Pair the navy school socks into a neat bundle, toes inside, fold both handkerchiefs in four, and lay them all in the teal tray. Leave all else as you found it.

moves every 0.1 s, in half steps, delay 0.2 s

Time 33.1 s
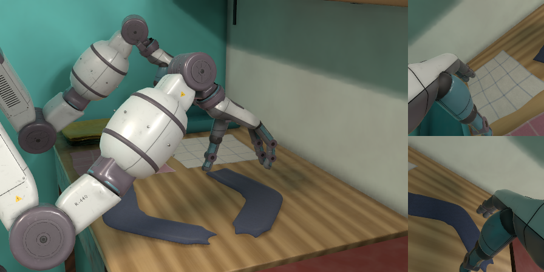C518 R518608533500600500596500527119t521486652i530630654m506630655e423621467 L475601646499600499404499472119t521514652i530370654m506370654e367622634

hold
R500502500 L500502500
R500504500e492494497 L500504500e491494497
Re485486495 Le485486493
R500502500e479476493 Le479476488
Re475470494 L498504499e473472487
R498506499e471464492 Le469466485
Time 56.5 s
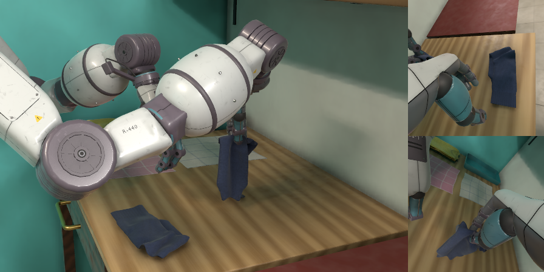C518 R515591539501600500486500599000t521546654i530567655m505565655e446576445 L465607538473596502416475548062t521483653i530401655m505401654e374593608

R389462490499480504500 L499496616499504483500
R387466489499480504500 L501496614500506481500
R386470489499480504500m502487493 L504498613498508480500
R384478488499480504500e486500455 L504500613498508480500
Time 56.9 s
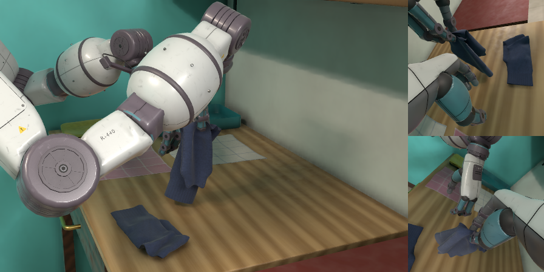C518 R494583536502600500472500596000t521546654i530567655m505565655e441580438 L465606561483599501413484547062t521483653i530401655m505401654e361589622

R384486488499480504500e487496451 L506498614498506482500
R384494486499480504500e480504459 L508498606498506482500
R381504485499478504500e467520474 L506502570
R389508485499480502500e465522478
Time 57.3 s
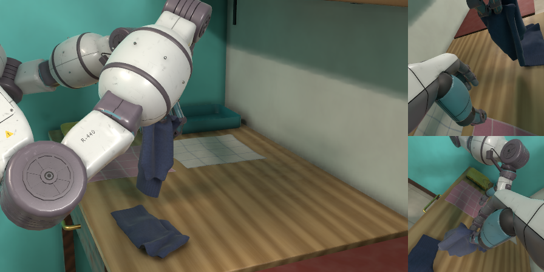C518 R471579534502600500460501592000t522546654i530567655m505565655e438581430 L467606584496600500415497552062t521483653i530401655m505401654e348583635

R428506488499488502500e475516485 L501498503501500498500
hold
R498500499
R501500503
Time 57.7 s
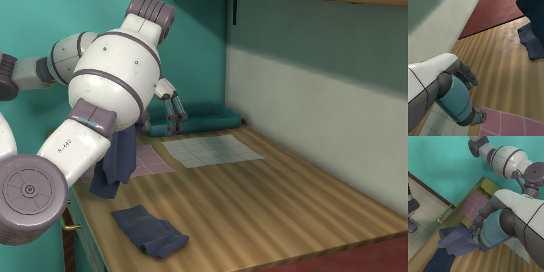C518 R453580532502600500451501587000t522546654i530567655m505565655e431584425 L467606590500600499415500553062t521483653i530401655m505401654e343581638

R499500502499498502500
L500500500
hold
L501500498
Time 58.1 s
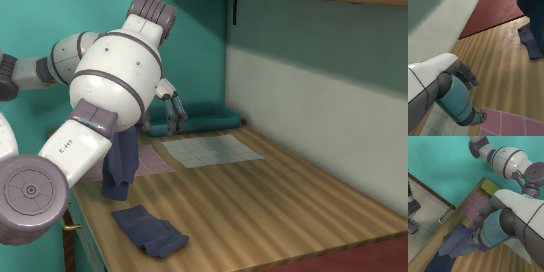C518 R453580532500600500450500587000t522546654i530567655m505565655e431584425 L468606590500600500415500553062t521483653i530401655m505401654e343581639

hold
hold
hold
hold
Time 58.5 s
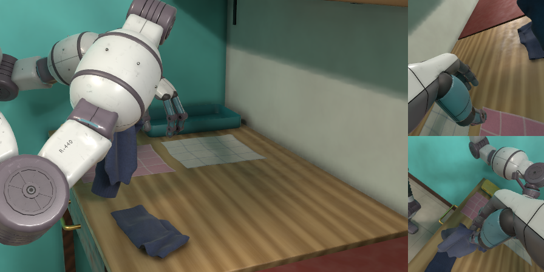C518 R452580532500600500450500586000t522546654i530567655m505565655e432584425 L468606590500600500415500553062t521483653i530401655m505401654e343581638

hold
hold
hold
hold
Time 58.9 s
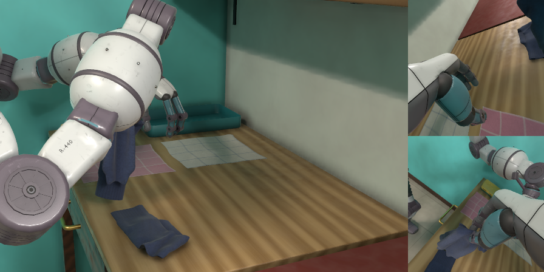C518 R452580532500600500450500586000t522546654i530567655m505565655e432584425 L468606590500600500415500553062t521483653i530401655m505401654e343581638

hold
hold
hold
hold
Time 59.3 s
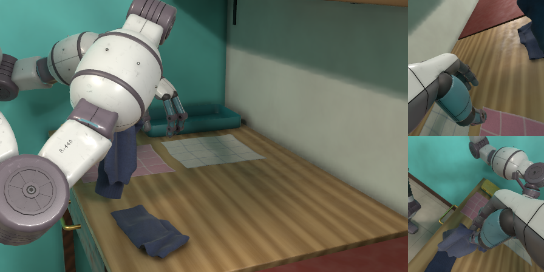C518 R452580532500600500450500586000t522546654i530567655m505565655e432584425 L468606590500600500415500553062t521483653i530401655m505401654e343581638

hold
hold
hold
hold
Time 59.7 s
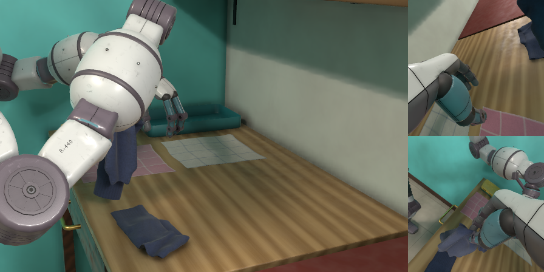C518 R452580532500600500450500586000t522546654i530567655m505565655e432584425 L468606590500600500415500553062t521483653i530401655m505401654e343581638

hold
hold
hold
hold
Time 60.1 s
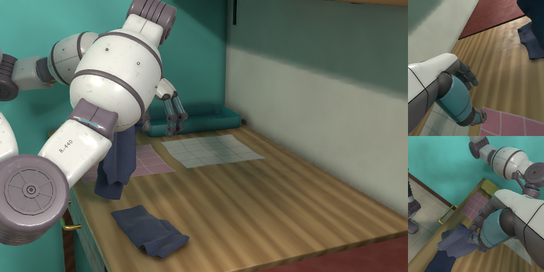C518 R452580532500600500450500586000t522546654i530567655m505565655e432584425 L468606590500600500415500553062t521483653i530401655m505401654e343581638

hold
hold
hold
hold
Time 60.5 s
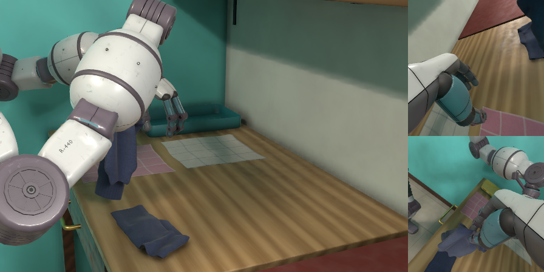C518 R452580532500600500450500586000t522546654i530567655m505565655e432584425 L468606590500600500415500553062t521483653i530401655m505401654e343581638

hold
hold
hold
hold
hold
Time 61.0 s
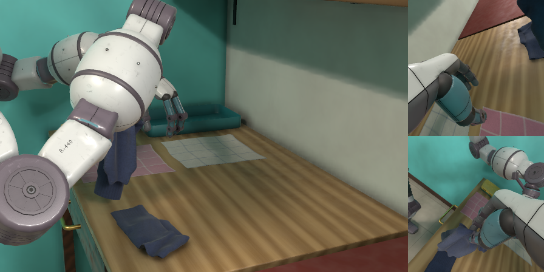C518 R452580532500600500450500586000t522546654i530567655m505565655e432584425 L468606590500600500415500553062t521483653i530401655m505401654e343581638

R517522474504500501500
R534544448507500504500
R544564433511500506500
R543566434511500506500
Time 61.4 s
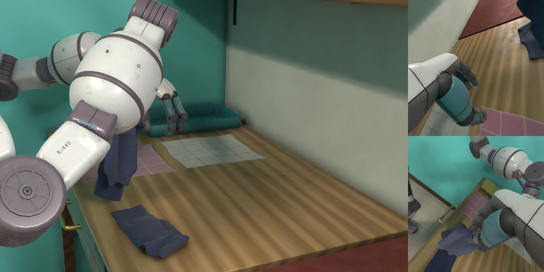C518 R454582529500600501450499586000t522546654i530567655m505565655e431584424 L468606590500600500415500553062t521483653i530401655m505401654e343581638

R540570438509500505500
R538570443507500504500e457506458
R538570445509500505500
R538570443509500505500
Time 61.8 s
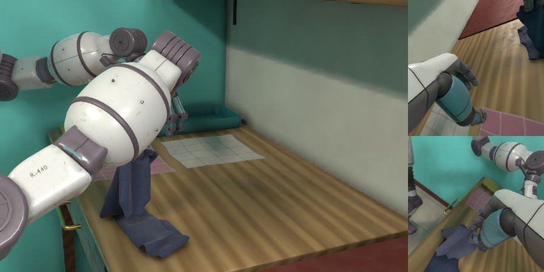C518 R463596516495600508450490586000t522546654i530567655m505565655e422585411 L468606590500600500415500553062t521483653i530401655m505401654e343581638

R540570440509500505500
R540570440507500504500
R539570441507498504500
R539568441508498503500
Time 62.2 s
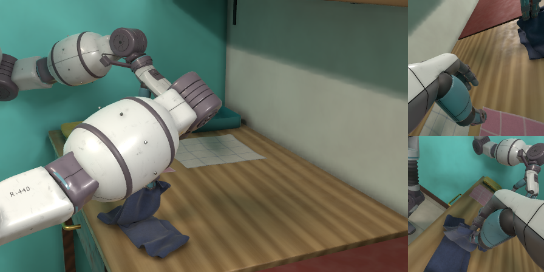C518 R470609505491598515451483585000t522546654i530567655m505565655e415586404 L468606590500600500415500553062t521483653i530401655m505401654e343581638

R542564438509500503500
R542554438509500505500t504539482i498476489
R529534457t503528488i499485493m501494496
R513512481500500500500t500505496i499503498m501508499
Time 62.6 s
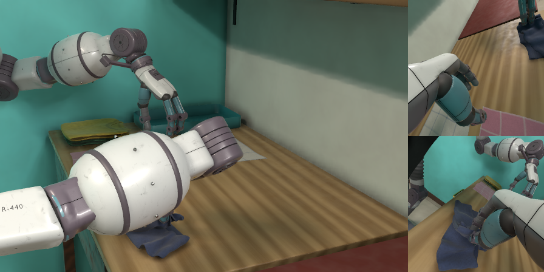C518 R478623494488597521451475583000t522546654i530567655m505565655e412585400 L468606590500600500415500553062t521483653i530401655m505401654e343581638

Rt499488499i498516500m500517500
R500498500t500485500i499516500m500517500
R500498500t500484501i499513500m500512500
Rt500494500i500504500m500504500
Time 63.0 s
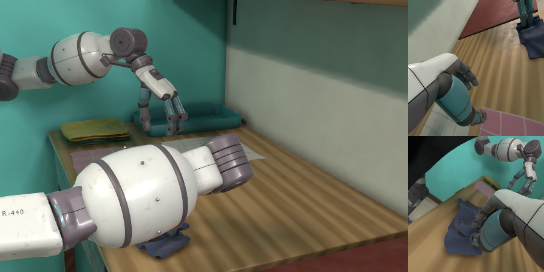C518 R481625490487597522451474583015t521542652i530577654m506577654e412585400 L468606590500600500415500553062t521483653i530401655m505401654e343581638

R501498498t500499500
Ri500498500m500499500
R501500498
Ri500499500
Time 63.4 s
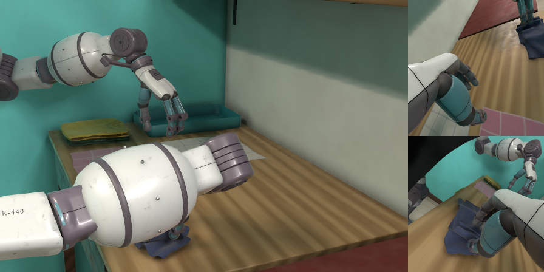C518 R481625489487597522451474583032t521532653i530585654m506584654e412585399 L468606590500600500415500553062t521483653i530401655m505401654e343581638

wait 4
R499498502
hold
hold
hold
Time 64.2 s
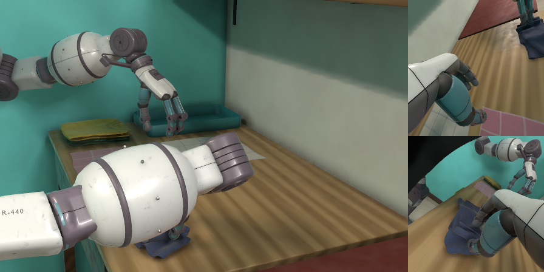C518 R481625489487597522451474583031t522532653i530583654m506584654e412584399 L468606590500600500415500553062t521483653i530401655m505401654e343581638

R503474497496514501500t500496500i500505500m500504500 L500500464500504500500t500503500i500498500m500498500
R508448494492530499500t500492500i500508500m500508500 L499500430500508500500t500506500i500494500m500494500
R515436486490538499500t500490500i500511500m500510500 L499500404500512500500t501509500i500491500m500491500e532526462
R522444478490538499500t500489500i500511500m500511500e484488471 L499502404500512500500t500510500i500490500m500490500
R532450473490536499500t500492500i500508500m500508500e489488475 L499504404500512500500t500509500i500492500m500492500
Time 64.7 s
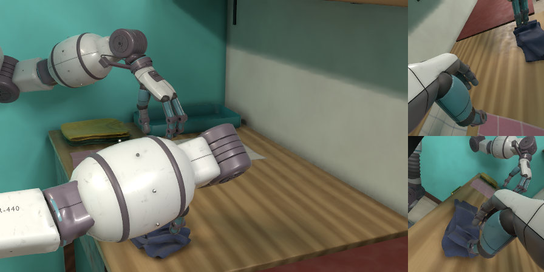C518 R482620489489597520459477588039t521528653i530588654m506588654e411583397 L468606584500600500417500555067t521486653i530398655m505398654e345583636

R539454471490538499500 L499502409500512500500
R543464468488538498500 L499504411500512500500
R544468464490538499500 L499504409500512500500
R546472463490536499500 L500506407500512500500
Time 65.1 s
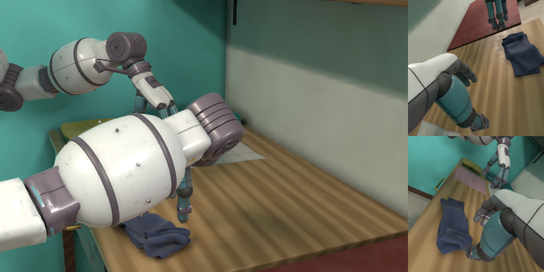C518 R488610484494599515483484597061t521518653i530599654m506599654e409581391 L467606565500600500421500562089t521497653i530388655m505388654e352588629

R547476461490536499500 L498508406500512500500
R551482462488538498500 L497510408500512500500
R551484460488538498500 L499510409500512500500
R551486460489538496500 L499512409498512499500
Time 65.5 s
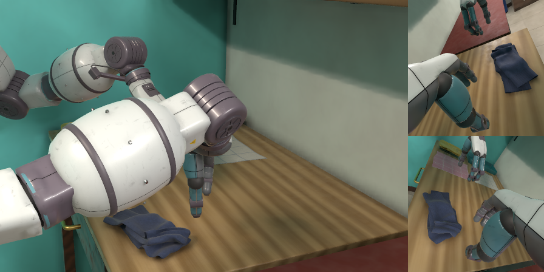C518 R497604476498600509508492599061t521517653i530599654m506599654e409577387 L467608546500600500427500568090t521497653i530387655m505387654e359591620

R546488463491534497500 L499514409498512499500
R529494476492522497500 L499520411500512500500
L499522411500512500500e526518443
L499532415500510500500
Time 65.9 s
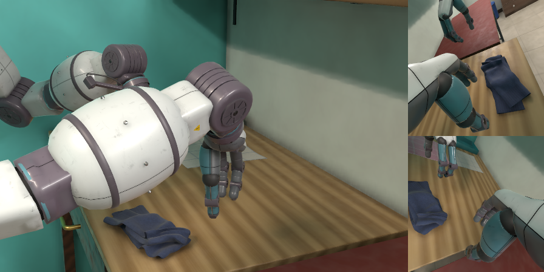C518 R507601468500600501534499594061t521517653i530599654m506599654e410575385 L467610528500600500433500574090t521497653i530387655m505387654e365594611

R500502500500500500500 L499536423498510499500
L500524451
L498510480
hold
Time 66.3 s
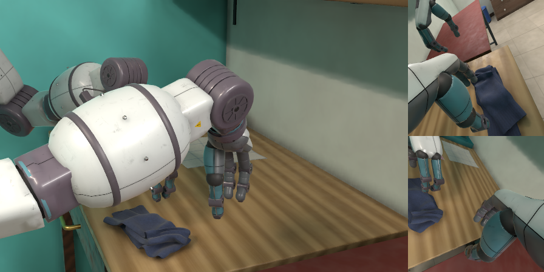C518 R509601467500600499537500593061t521517653i530599654m506599654e411574385 L467616511500600501439499579090t521497653i530387655m505387654e370598600

L499500502
hold
hold
hold
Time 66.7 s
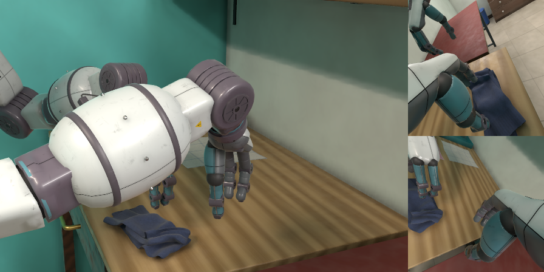C518 R509601467500600500537500593061t521517653i530599654m506599654e411574385 L466617509500600500439500580090t521497653i530387655m505387654e370598599

hold
hold
L505512485
L510524470500496500500
R501502498 L512536466500494500500
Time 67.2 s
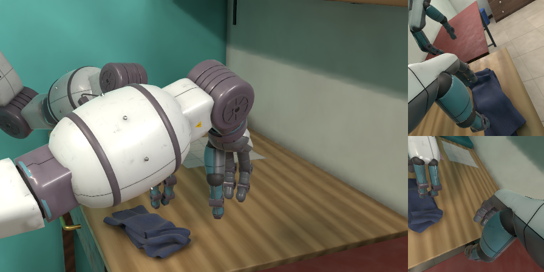C518 R509601467500600500537500593061t521517653i530599654m506599654e411574385 L467617509500600500439500580090t521497653i530387655m505387654e370598599

L508540475500494500500
L504538489
L501530496
L500524500
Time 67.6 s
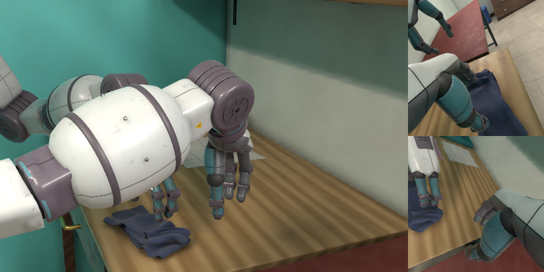C518 R509601467500600500537500593061t521517653i530599654m506599654e411574385 L469623503500600500437500578090t521497653i530387655m505387654e370600594

L500524500
L500524500
L500524500
L500524500
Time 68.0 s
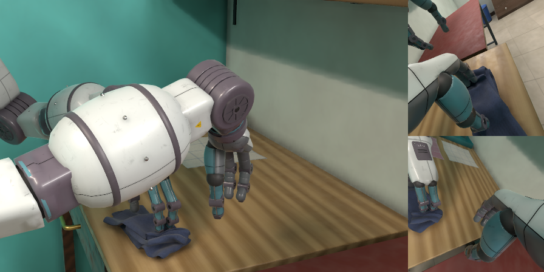C518 R509601467500600500537500593061t521517653i530599654m506599654e411574385 L468629503500600500437500577090t521497653i530387655m505387654e369601593

L499522502
L502514501
hold
hold
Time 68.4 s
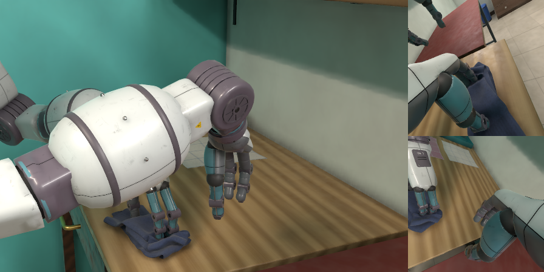C518 R509601467500600500537500593061t521517653i530599654m506599654e411574385 L469633503500600500437500577090t521497653i530387655m505387654e367601593

L499506502m501499501
hold
Lt500496500i500503500m500504501
L503506499t500494500i500504500m500505500
Li500504500m500505500
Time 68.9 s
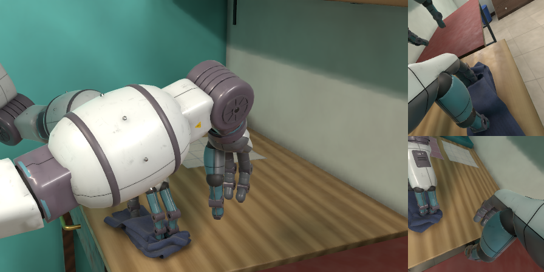C518 R509601467500600500537500593061t521517653i530599654m506599654e410574385 L469634503501600499437501577090t521498653i530387655m506387654e366601593

Lt500495500i500505500m500505500
Lt500495500i500505500m500505500
Lt500495500i500505500m500505500
Lt500495500i500505500m500505500
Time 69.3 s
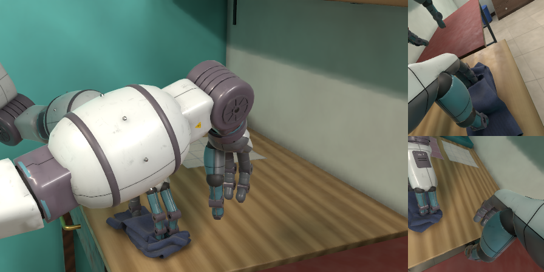C518 R509601467500600500537500593061t521517653i530599654m506599654e411574385 L469634502501600499437502577081t521492653i530391655m506391654e367601593

Lt500495500i500505500m500505500
Lt500496500i500505500m500505500
Lt500496500i500505500m500505500
L499504502t500496500i500505500m500505500
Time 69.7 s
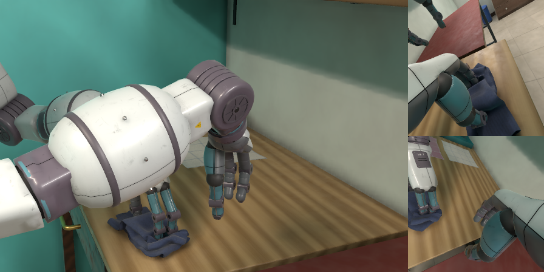C518 R509601467500600500537500593061t521517653i530599654m506599654e411574385 L469634502501600499437501577071t521486653i530395654m506395654e367601593

Li500505500m500505500
Lt500496500i500505500m500504500
Li500505500m500504500
Lt500497500i500505500m500504500
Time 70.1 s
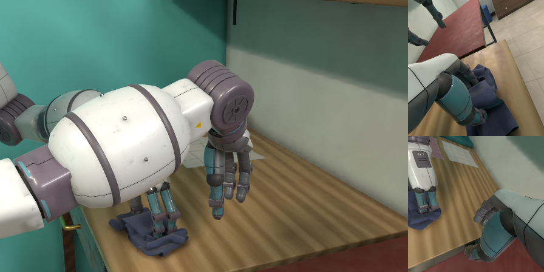C518 R509601467500600500537500593061t521517653i530599654m506599654e411574385 L469634502501600499437501577062t521482653i530399654m506400654e367601593

Lt500497500i500505500m500504500
Lt500496500i500505500m500504500
Li500505500m500504500
Lt500496500i500505500m500504501
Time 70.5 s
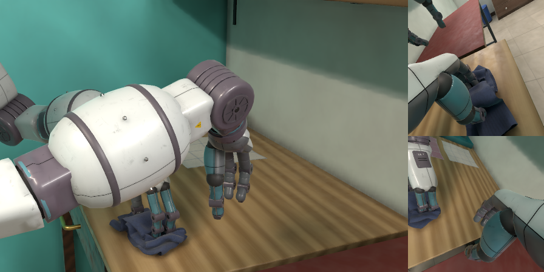C518 R509601467500600500537500593061t521517653i530599654m506599654e411574385 L469633502501600499437501577054t521478653i530404655m506405654e367601593

Li500505500m500504501
Lt500496500i500505500m500504500
Lt500496500i500505500m500505500
Lt500496500i500505500m500505500
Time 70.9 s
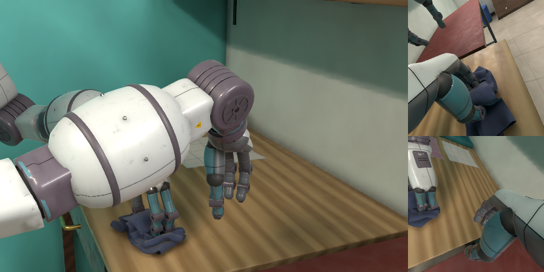C518 R509601467500600500537500593061t521517653i530599654m506599654e411574385 L469633502501600499437501577047t521475653i530408655m506408655e367601593

Lt500496500i500505500m500505500
Lt500496500i500505500m500505500
Lt500496500i500506500m500505500
Lt500495500i500506500m500505500
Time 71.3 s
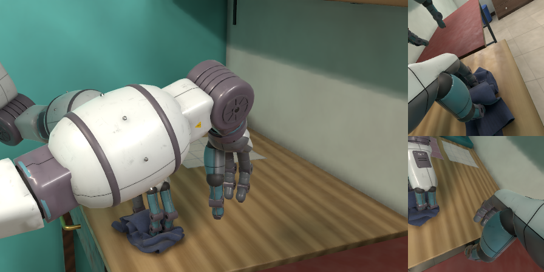C518 R509601467500600500537500593061t521517653i530599654m506599654e411574385 L469633502501600499437501577038t522471653i530412655m506414654e367601593

Lt500495500i500506500m500505500
Lt500495500i500507500m500505500
Lt500495500i500507500m500505500
Lt500495500i500508499m500505500
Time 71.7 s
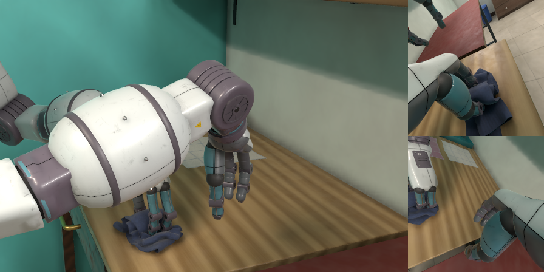C518 R509601467500600500537500593061t521517653i530599654m506599654e411574385 L469633502501600499437501577026t522466654i530418655m506420655e367601593

L499506502t500494500i500508499m500505500
Lt500493499i500508499m500505500
Lt500492499i500501499m500506499
Lt500497499m500506499
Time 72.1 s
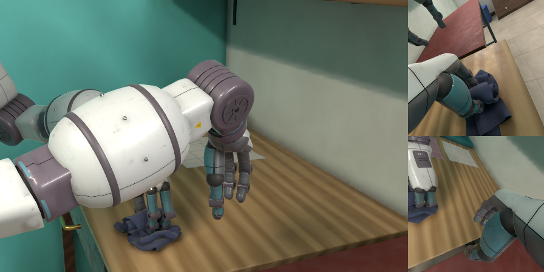C518 R509601467500600500537500593061t521517653i530599654m506599654e411574385 L469633502501600499437501577017t522462654i530425655m506425655e367601593

Lt500497499i500503499m500501499
Lt501483495i499512497m500504498
Lt503469489i499520493m501509496
Lt504461483i499525489m501513494
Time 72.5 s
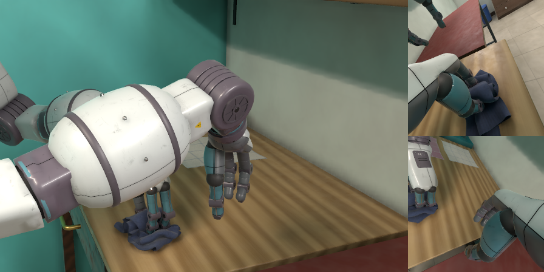C518 R509601467500600500537500593061t521517653i530599654m506599654e411574385 L469633502501600499437501577015t522462654i530425655m506427655e367601593

hold
L499504502
L499498502t505464484
L499490502
L500474500i501524490
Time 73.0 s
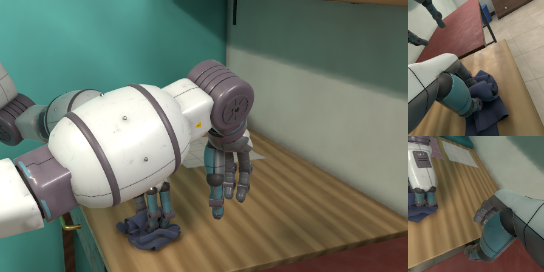C518 R509601467500600500537500593061t521517653i530599654m506599654e411574385 L469633502500600499437501578009t521458653i528428654m506429654e367601593

L500458500
L500438500
L500426500t506464484
L500416500
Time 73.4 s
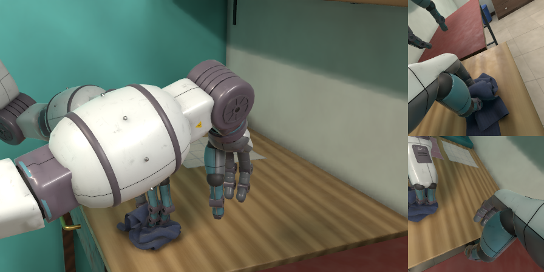C518 R509601467500600500537500593061t521517653i530599654m506599654e411574385 L469630502500600500437501577009t520457653i525428654m506429654e369601593

L498416499
L498416499
L501416498e552468520
L501438498e547466529
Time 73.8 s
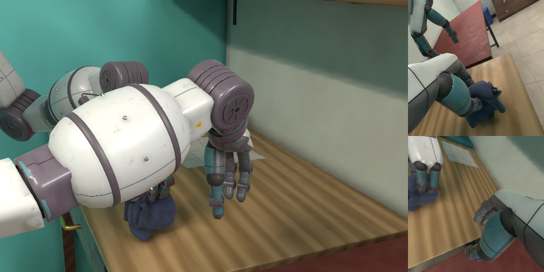C518 R509601467500600500537500593061t521517653i530599654m506599654e411574385 L469613502501600500437501577009t520457653i524428654m506429654e374598594

L501472503e528476522
L497498501
hold
hold
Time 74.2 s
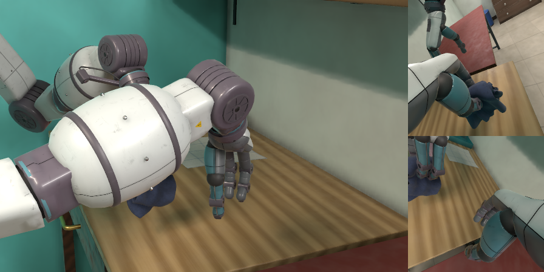C518 R509601467500600500537500593061t521517653i530599654m506599654e411574385 L469601502501600500437500578009t520457653i524428654m506429654e382593598

hold
hold
hold
hold
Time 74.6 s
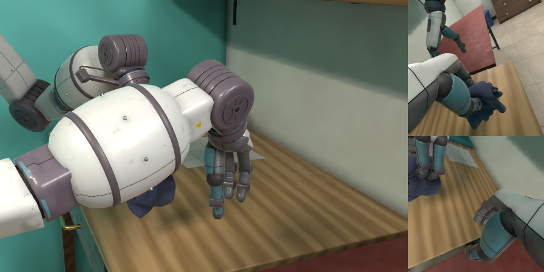C518 R509601467500600500537500593061t521517653i530599654m506599654e411574385 L469601502500600500437500578009t520457653i524428654m506429654e382593598

hold
hold
hold
hold
L525498538501492498500
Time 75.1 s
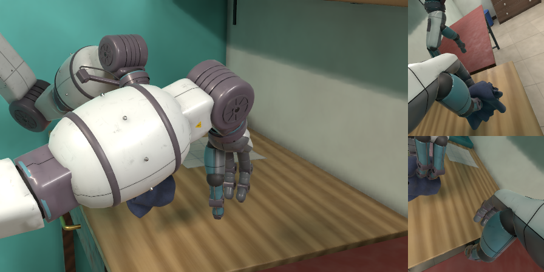C518 R509601467500600500537500593061t521517653i530599654m506599654e411574385 L469601502500600500437500578009t520457653i524428654m506429654e382593598

L549498578501484498500
L563496606501480498500
L559496607499480497500
L556496608499480496500
